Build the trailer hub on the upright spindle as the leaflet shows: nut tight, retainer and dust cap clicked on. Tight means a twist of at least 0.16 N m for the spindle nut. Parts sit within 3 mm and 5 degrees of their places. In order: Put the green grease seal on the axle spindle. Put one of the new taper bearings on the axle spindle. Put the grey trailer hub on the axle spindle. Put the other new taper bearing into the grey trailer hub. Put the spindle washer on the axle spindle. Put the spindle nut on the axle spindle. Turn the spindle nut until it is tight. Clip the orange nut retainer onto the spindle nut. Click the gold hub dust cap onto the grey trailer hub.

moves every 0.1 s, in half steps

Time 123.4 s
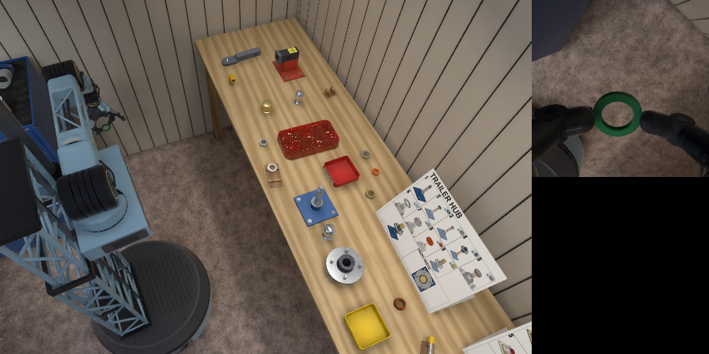C557 R299890578500600500556500583041t500464658i530595676m500528660r470595676e329738505

R500462500e497462500
R501460499e499460501
R500456500e501456501
R500454500e501454501
R500452500e500454500
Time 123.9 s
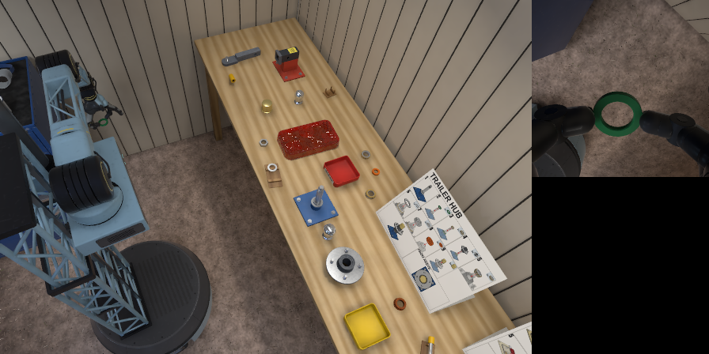C557 R299879578500600500556500583041t500464658i530595676m500528660r470595676e329728505

R500454500e500454500
R500454500e500456500
R501458499e500458500
R500462500e500462500
R500468500e497468500
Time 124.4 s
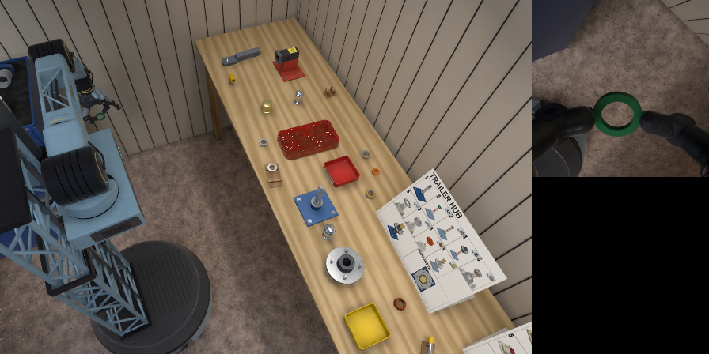C557 R299868578500600500556500583041t500464658i530595676m500528660r470595676e329716505

R500474500e500476500
R500484497e501482501
R501490499e501488501
Re499494501
hold
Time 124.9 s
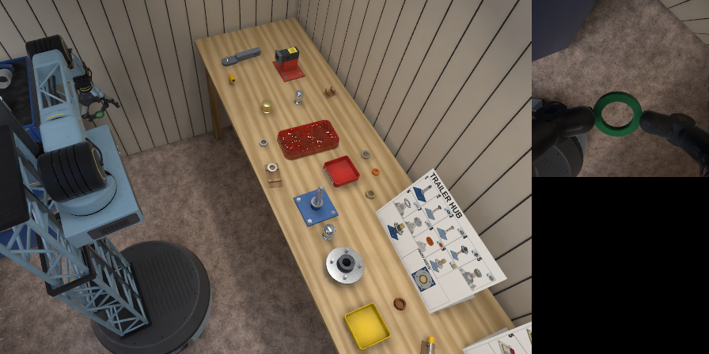C557 R299865578500600500556500583041t500464658i530595676m500528660r470595676e329713505

hold
hold
R519486503504502504500
R543472506509502511500
R569454510515502516500
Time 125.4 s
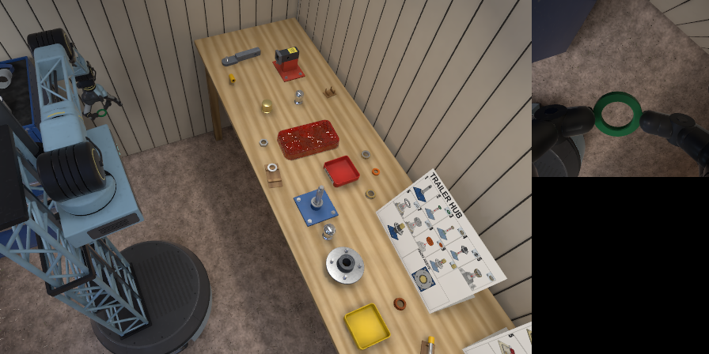C557 R305862579496600505556499583041t500464658i530595676m500528660r470595676e332707506

R584446511519504517500
R593440510521504519500
R597440509521504516500
R600440508521506513500
R598442504519506512500
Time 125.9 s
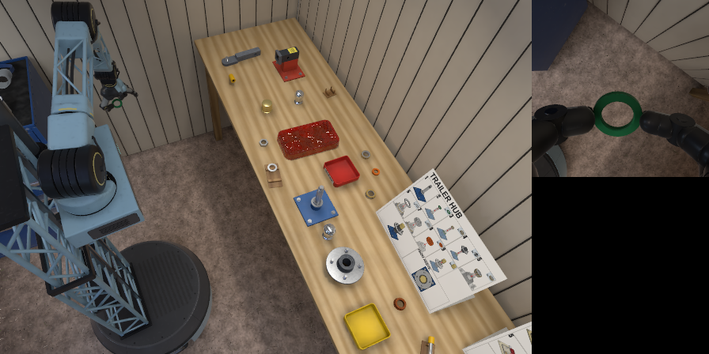C557 R329847582483596524560490579041t500464658i530595676m500528660r470595676e359684510

R598444501519506509500
R601444501520506507500
R599444497520506505500
R600446496520506505500
R599448494520506502500
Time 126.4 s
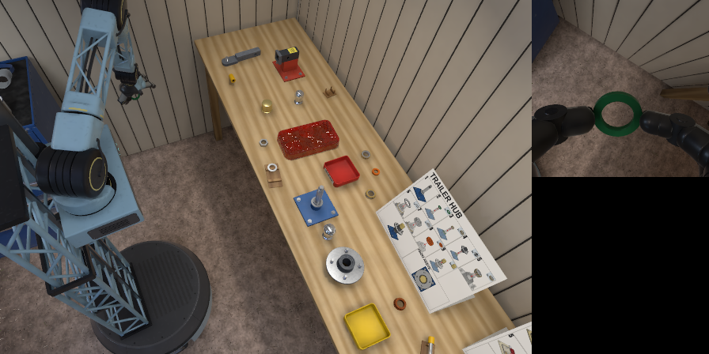C557 R355832582481588543565479573041t500464658i530595676m500528660r470595676e387669507

R600450493520506502500
R599448489520508499500
R601450486518508498500
R598452483518508495500e558462468
R600454482518508495500e549464469
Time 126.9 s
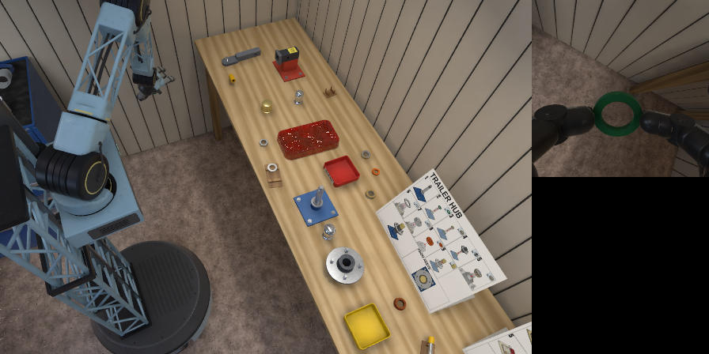C557 R381819579487580559569465564041t500464658i530595676m500528660r470595676e407658499

R599456479517508493500
R599454479515510492500
R601456474515510489500
R599458473515510489500
R599460470513510488500
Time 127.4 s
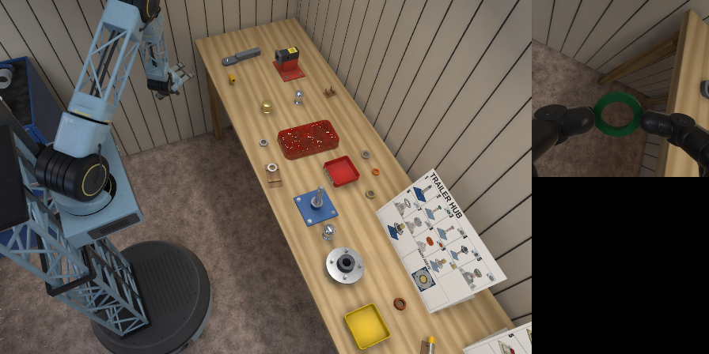C557 R407807572498571570570451552041t500464658i530595676m500528660r470595676e417649491

R600462469510512485500
R597462466509512484500
R597462463508512485500
R597464460506512484500
R598466459505512483500e498474482
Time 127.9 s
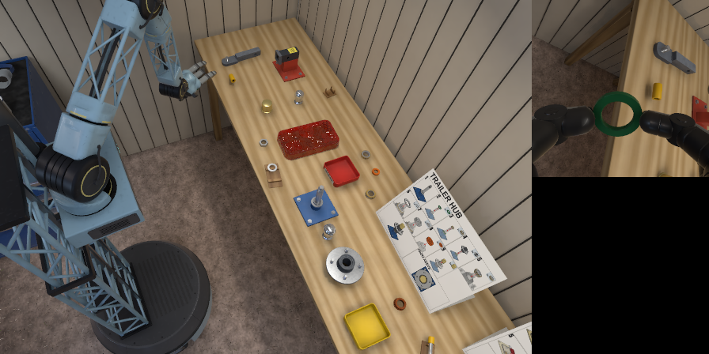C557 R433797563515565574567438541041t500464658i530595676m500528660r470595676e421641484

R595468456502514483500
R595468456501514484500
R596472452499514483500
R595472451496514483500
R592474448495514485500
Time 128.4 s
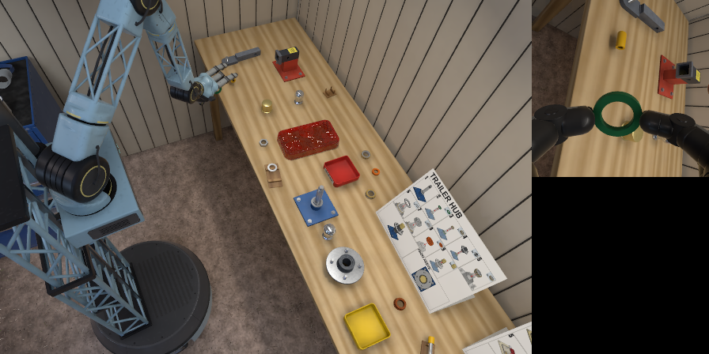C557 R459789550533563571562429534041t500464658i530595676m500528660r470595676e422635478

R592474445493514483500
R593478444492514485500e494482489
R592480442489514488500
R589482440487514488500
R590482435485516490500
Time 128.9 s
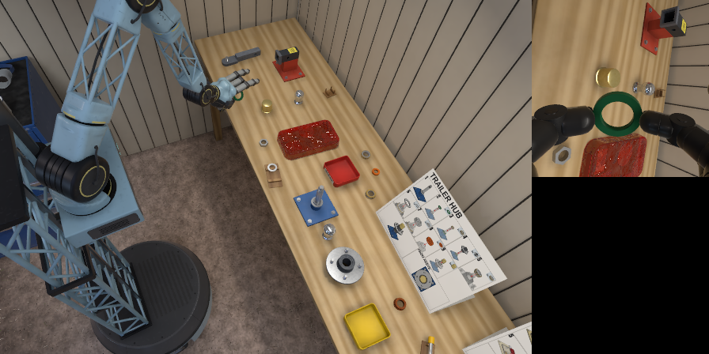C557 R483784534548564560557425533041t500464658i530595676m500528660r470595676e423630474

R588484434484516491500
R585486434483514492500
R585488431483514495500
R585488429481514497500
R584490427480512498500
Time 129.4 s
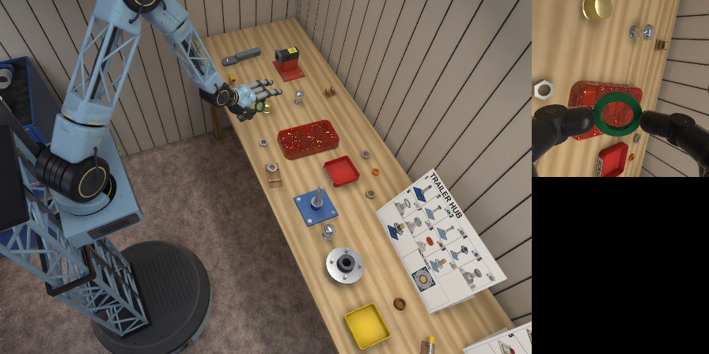C557 R506781516557569544558428538041t500464658i530595676m500528660r470595676e425627469

R581492425480512501500
R579494423480512504500
R578496419479512505500
R576498418479512508500
R575498416481512510500
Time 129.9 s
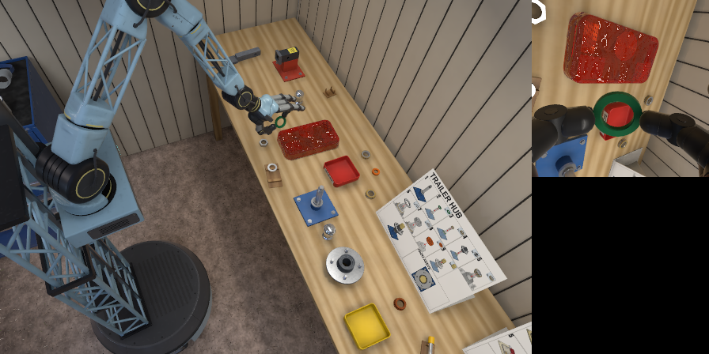C557 R526780495557578525566438543041t500464658i530595676m500528660r470595676e432625463

R573498415481512512500
R570500412482510514500
R567502410483510517500
R566504408486510519500
R563504409487508521500
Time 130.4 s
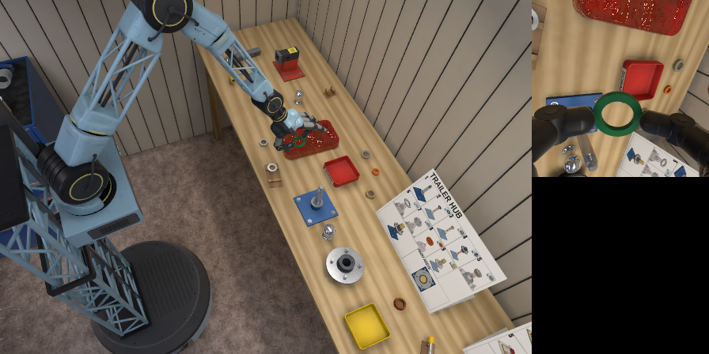C557 R544781471546588507578456545041t500464658i530595676m500528660r470595676e446626451

R558504407489508522500
R555506405490506523500e565514430
R554508403493506526500e566520433
R552510402496506529500e567526431
R552508399497506530500e568532424
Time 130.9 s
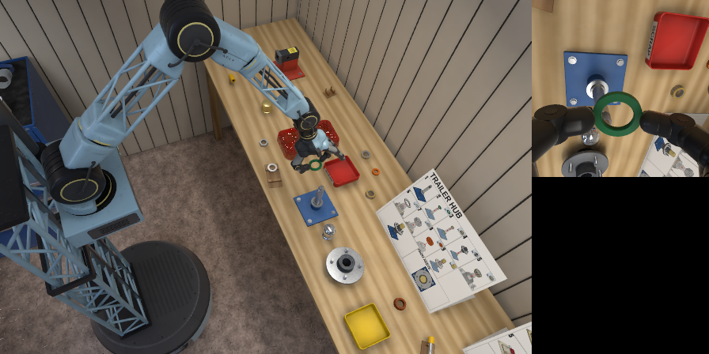C557 R557783445525597498588478543041t500464658i530595676m500528660r470595676e463630433

R547508400500506533500
R541508403503506532500
R532508419504506528500
R524506441504504522500
R514502469502502513500
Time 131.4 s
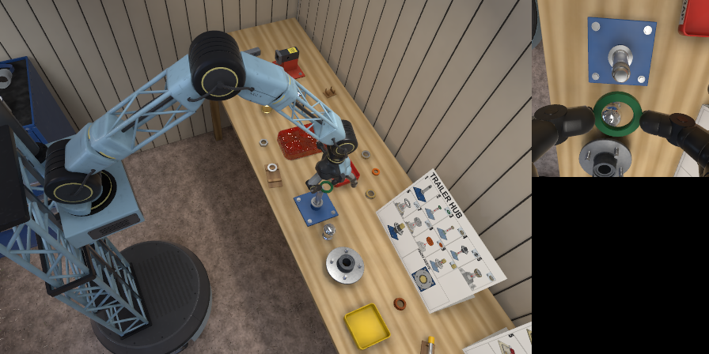C557 R565785425500600500592500539041t500464658i530595676m500528660r470595676e478640414

R504502490
hold
hold
R495514517
R491528535
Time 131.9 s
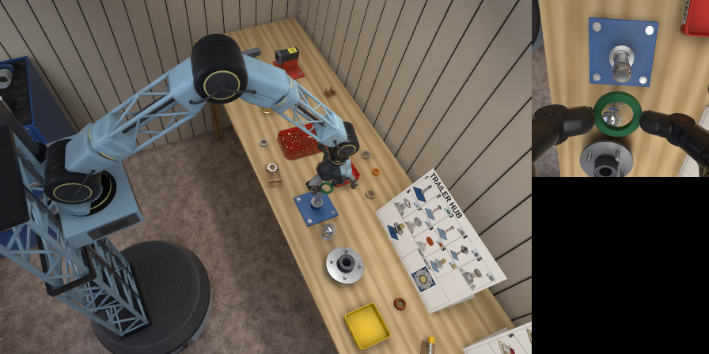C557 R565787426500600500592500539041t500464658i530595676m500528660r470595676e480642414

R487540542
R489542533
R494538516
R497530506
R499528501
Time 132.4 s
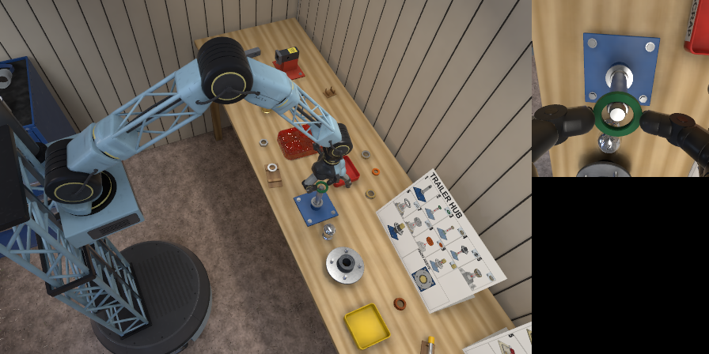C557 R563797432500600500592500539041t500464658i530595676m500528660r470595676e482647418

R500530500
R500542500
R499558499
R499568499
R499568499
